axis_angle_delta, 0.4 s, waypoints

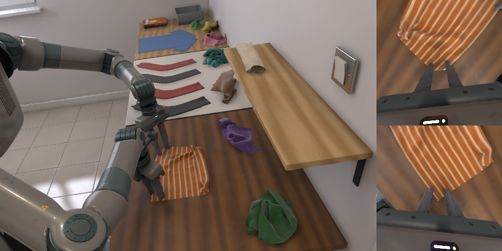R 523 -75 776, 12 13 -98, 71 -71 0, 34. L 550 158 776, 12 -13 -99, -75 -66 0, 34. Base. Camera 643 -810 1528, 2 83 -56, 99 -10 -11

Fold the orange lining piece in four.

right position: 0.0 0.1 -0.4; rotation: -0.99 0.10 0.00 0.5; gripper: 3.1
left position: 0.0 -0.1 -0.4; gripper: 2.9
base: 0.0 0.0 0.0
